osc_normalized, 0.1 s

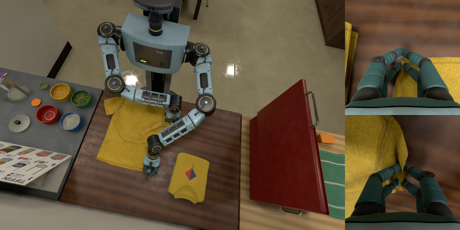R 325 172 810, 1 1 -100, -33 94 1, 0, tips 19 -9 131, 19 7 132, -19 2 130, -19 -13 130. L 660 114 809, 53 1 -85, -1 -100 -1, 0, tips 19 3 132, 19 -7 133, -19 -8 133, -19 8 132. Base. Camera 711 149 1783, -39 2 -92, -19 98 10

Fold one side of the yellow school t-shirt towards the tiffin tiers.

[-0.002, -0.032, 0.070, 0.010, -0.007, -0.072, 1.00, 0.000, 0.000, 0.000, 0.000, 0.000, 0.000, 0.000, 0.000, 0.000, 0.000, 0.000, 0.000, 0.000, -0.018, 0.031, 0.018, 0.003, 0.000, 1.00, 0.000, 0.000, 0.000, 0.000, 0.000, 0.000, 0.000, 0.000, 0.000, 0.000, 0.000, 0.000, 0.000, 0.000, 0.000]
